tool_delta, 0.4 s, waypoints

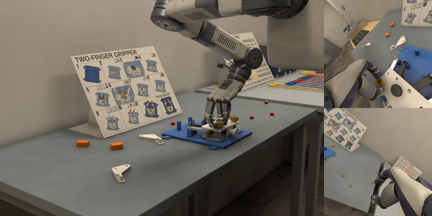R 514 103 1616, 0 100 0, -72 0 69, 33, tips 15 23 124, 24 71 125, 7 70 125, -10 40 66, -21 39 60. L 171 364 1286, 0 100 0, 81 0 58, 31, tips 14 -23 124, 23 -69 126, 7 -69 126, -10 -41 61, -22 -40 55. Base. Camera 1233, 0 24 97, 100 2 0

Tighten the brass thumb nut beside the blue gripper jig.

R500500500t500500500r500500500l501500499 L499502499500500494499t500499500i500500500m500500500r500500503l501501505
